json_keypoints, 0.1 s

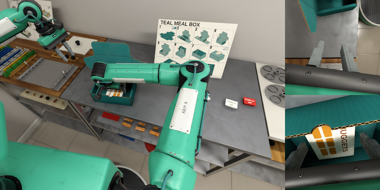R 560 24 905, 31 -1 -95, 0 100 0, 108. L 591 226 1096, -1 -26 -97, -94 34 -8, 34. Base. Camera 103 -235 1521, 58 13 -80, 17 -99 -3
{"right": {"points": [522.7, 25.0, 1019.3, 559.7, -39.9, 905.5, 560.3, 88.4, 904.9]}, "left": {"points": [592.0, 256.7, 1211.7, 565.2, 235.0, 1093.6, 616.0, 216.4, 1098.0]}, "base": [0.0, 0.0, 0.000]}

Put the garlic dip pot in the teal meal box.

{"right": {"points": [505.8, 25.2, 1071.0, 542.4, -39.9, 957.2, 543.6, 88.4, 956.6]}, "left": {"points": [591.2, 256.9, 1212.1, 564.6, 235.2, 1094.0, 615.3, 216.6, 1098.4]}, "base": [-0.1, 0.0, 0.000]}
